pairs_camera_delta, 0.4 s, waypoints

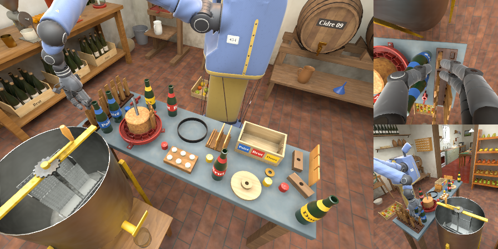R -526 -100 936, 9 69 72, -90 -25 35, 19, tips 0 -21 177, 15 20 179, -15 20 178. Base. Camera 824, 1 -66 -75

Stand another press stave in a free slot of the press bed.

position x=-4 y=+25 z=+29 rotation rx=+0.7 ry=-1.6 rz=+0.9 grip=+1 thumb thumb_x=+0 thumb_y=-1 thumb_z=-1 index index_x=+0 index_y=+1 index_z=+0 middle middle_x=+0 middle_y=+1 middle_z=+0 | base forward=+0 left=+0 turn_left=+0.0
